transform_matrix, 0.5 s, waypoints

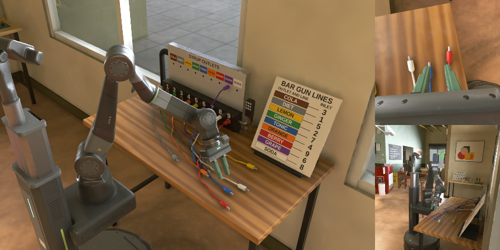R 357 -435 110, -4 -49 -87, -100 9 0, 27. Base. Camera -513 -1095 1061, 59 58 -56, 70 -72 0
matrix: -0.081 -0.996 -0.043 0.357 -0.865 0.092 -0.494 -0.435 0.496 -0.003 -0.868 0.110; gripper: 0.027
base: 0.000 0.000 0.000

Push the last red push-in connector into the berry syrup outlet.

matrix: -0.158 -0.984 -0.085 0.320 -0.852 0.179 -0.492 -0.469 0.499 -0.005 -0.866 0.074
